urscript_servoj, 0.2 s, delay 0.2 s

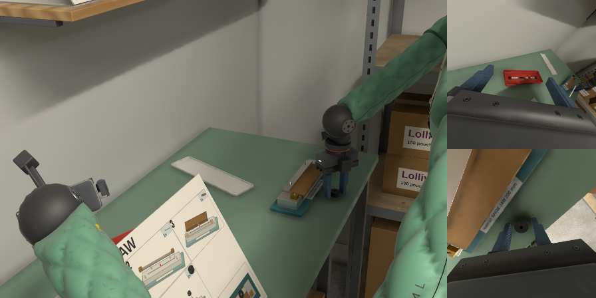R joints 12 72 -59 118 49 -62 -92, 434 -439 838, 0 0 -100, -63 -78 0, 41. L joints 6 46 -13 116 -100 43 -21, 719 269 1129, 58 -72 -38, -70 -68 22, 110. Torso joints 942. Base. Camera 116 865 1584, 41 -81 -42, -90 -44 -3
servoj([0.2173, 1.2634, -1.0307, 2.0544, 0.8515, -1.0755, -1.5981]) # right
rq_move(160) # right
servoj([0.1034, 0.7964, -0.2276, 2.0173, -1.7440, 0.7545, -0.3607]) # left
rq_move(0) # left
set_torso([0.942])
set_base([0.000, 0.000, 0.0000])

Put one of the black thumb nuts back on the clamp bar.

servoj([0.2186, 1.2613, -1.0305, 2.0524, 0.8530, -1.0763, -1.5997]) # right
rq_move(202) # right
set_base([0.000, 0.000, -0.0001])
